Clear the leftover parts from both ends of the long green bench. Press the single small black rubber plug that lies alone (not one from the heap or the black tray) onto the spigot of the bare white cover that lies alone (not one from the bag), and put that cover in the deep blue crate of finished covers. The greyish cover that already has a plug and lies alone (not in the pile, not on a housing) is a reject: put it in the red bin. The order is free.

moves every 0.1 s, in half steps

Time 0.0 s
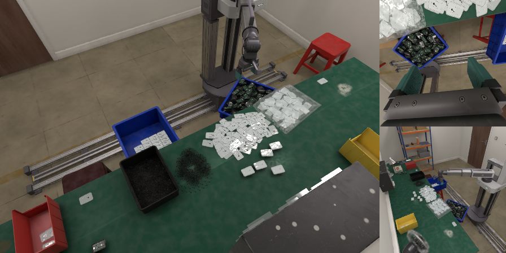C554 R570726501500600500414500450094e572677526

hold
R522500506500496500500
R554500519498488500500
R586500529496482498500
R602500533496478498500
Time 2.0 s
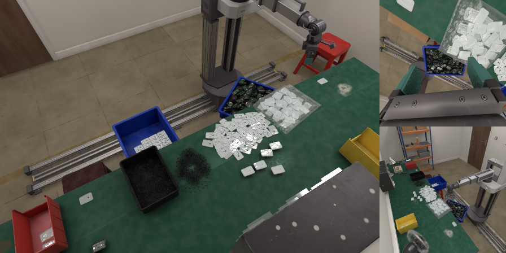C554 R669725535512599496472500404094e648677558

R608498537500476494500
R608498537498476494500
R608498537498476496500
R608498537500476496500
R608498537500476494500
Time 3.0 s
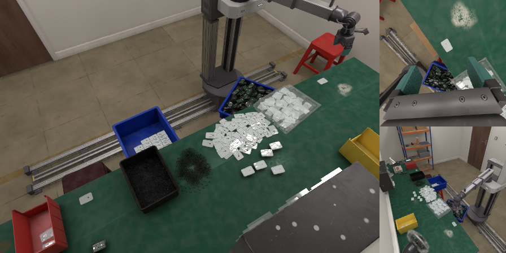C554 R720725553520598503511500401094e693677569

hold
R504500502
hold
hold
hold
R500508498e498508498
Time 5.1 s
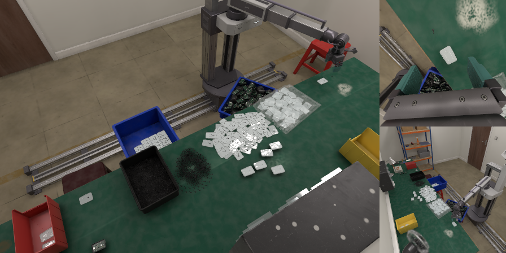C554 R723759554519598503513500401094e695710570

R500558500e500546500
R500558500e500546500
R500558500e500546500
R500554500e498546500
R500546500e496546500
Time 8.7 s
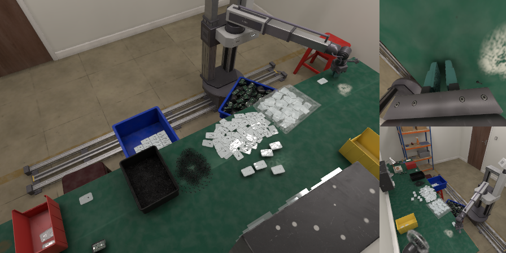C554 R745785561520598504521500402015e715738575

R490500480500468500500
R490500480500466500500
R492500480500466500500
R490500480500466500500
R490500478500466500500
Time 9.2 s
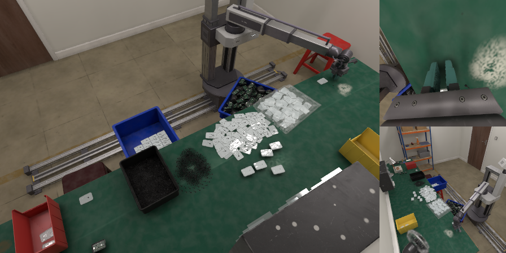C554 R742785556518598510549500413015e714738567

R488500478500466500500
R490500480500466500500
R492500484500472500500
R492500486500478502500
R494500492500488500500
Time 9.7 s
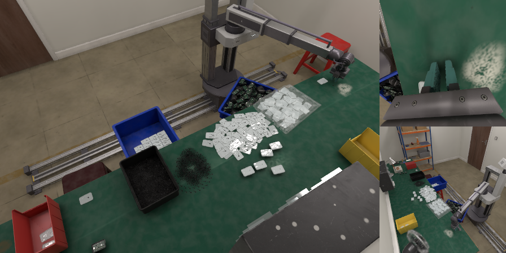C554 R740785551515598515571500429015e714738561

R498500496500496500500
R500500500
hold
hold
R496500490500488500500
R490500480500476500500
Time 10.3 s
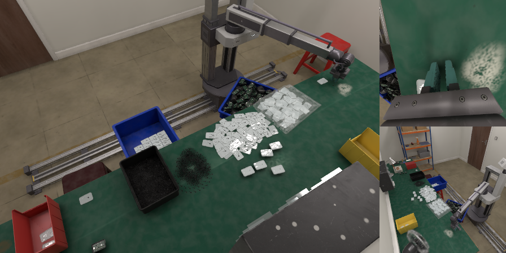C554 R739785550514598515574500433015e714738559

R488500472500468500500
R488500472500464500500
R488500474500468500500
R490500478500476500500
R494500488500486500500
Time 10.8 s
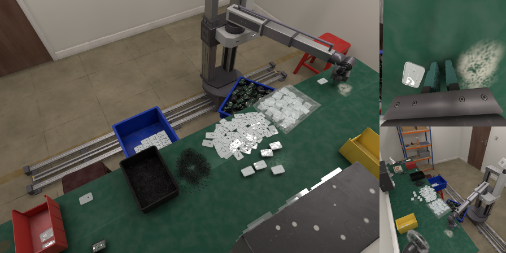C554 R736785543510598519589500455015e714738552

hold
hold
hold
R500506500
R500510500
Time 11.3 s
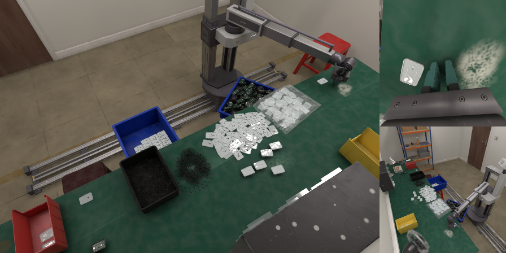C554 R736786543509598519591500458015e714738551

R500512500
hold
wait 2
R500500500500500500486
hold
hold
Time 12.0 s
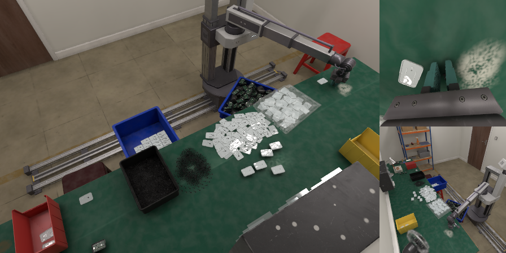C554 R736787543509598518591500458015e714739551

hold
hold
hold
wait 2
R500498500
R500492500
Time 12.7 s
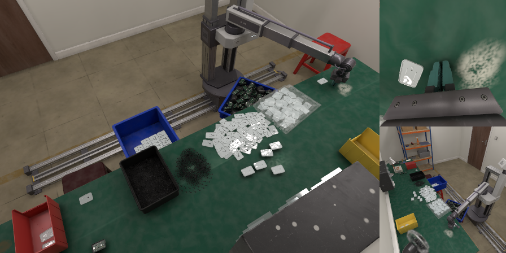C554 R736787543509598519591500458005e714739551

R500488500
R500490500
hold
hold
hold
R496500504500512500500
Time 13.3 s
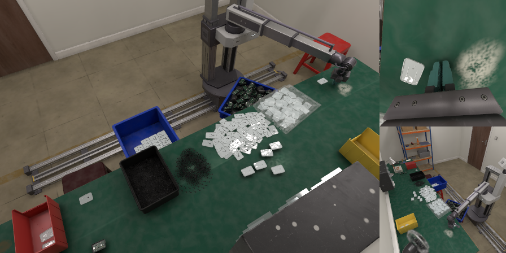C554 R736785543509598519591500457005e714737551

R494500508500524500500
R490500512500532500500
R488500512500536500500
R488500512500538500500
R488500512502538500500
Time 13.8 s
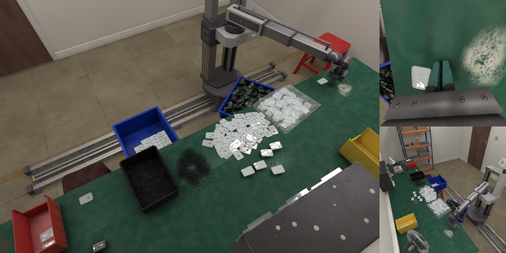C554 R733785545514598515575500434005e709737555

R488500512500538500500
R488500510500538500500
R488500510500538500500
R486500510500538500500
R486500512500538500500
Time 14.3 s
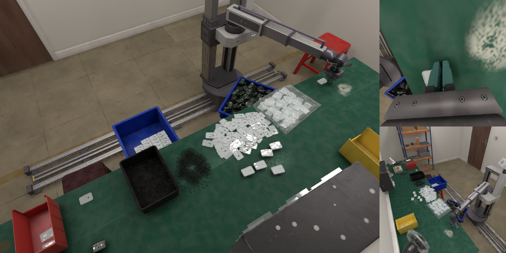C554 R730785548518598510548500412005e703737561

R486500512500540500500
R486500510500540500500
R486500510500536500500
R488500508500530500500
R490500506500524500500
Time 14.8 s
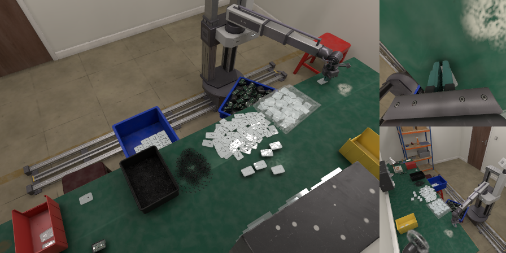C554 R727785551521598504517500401005e698737567

R494500504500514500500
R498500502500506500500
hold
hold
hold
R500506500
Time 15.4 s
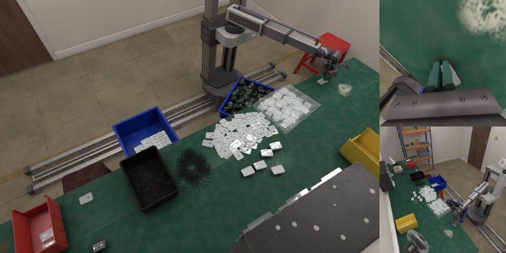C554 R726785551521598502510500400005e698737568

R500512500
R500512500
hold
hold
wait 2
R500504500
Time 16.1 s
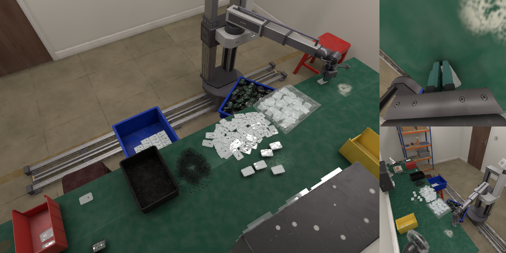C554 R726787551521598502510500401005e698739568

hold
hold
hold
hold
R500502500
R500492500e496490500
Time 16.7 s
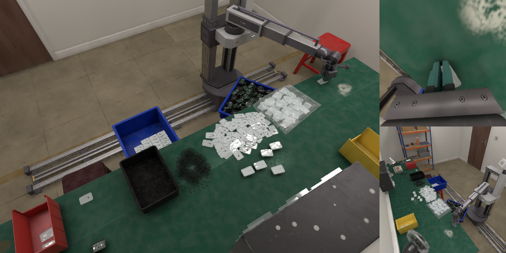C554 R726787551520598502510500401005e698739568

R500476500e496472500
R500454500e498460500
R500442500e498452500
R500438500e496452500
R500440500e498454500
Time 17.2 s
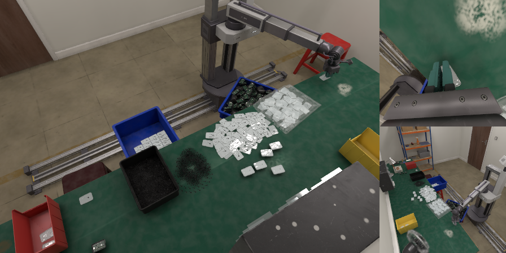C554 R726776551522598502510500401005e697730568

R500446500e500454500
R500458500e504458500
R500478500
hold
hold
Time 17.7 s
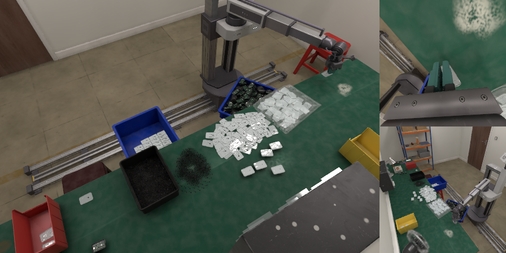C554 R726769551521598502510500401005e698722568

hold
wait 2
B500497501
B500491502
B500485503
B499479504
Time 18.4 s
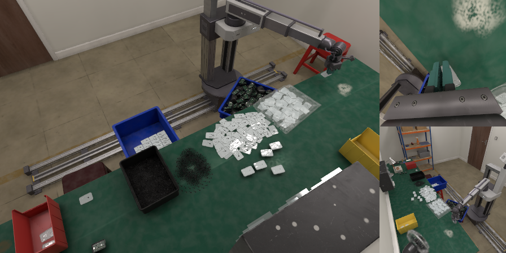C554 R724769550521598502511500401005e695722567

B499474506
B499468507
B499463508
B499459509
B497455510
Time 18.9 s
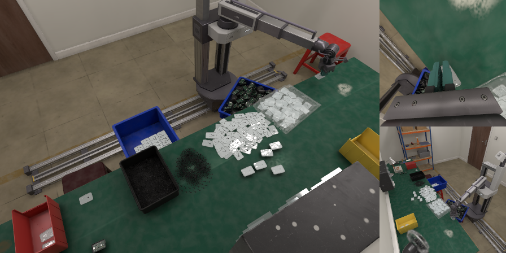C554 R711769546521598503513500401005e683722561

B497450511
B497445512
B496442512
B495439513
B494436514
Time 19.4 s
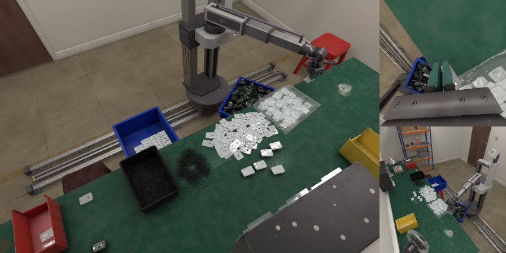C554 R690769538521598504518500402005e661722552

B493434515
B492431515
B492430515
B490429515
B489428516
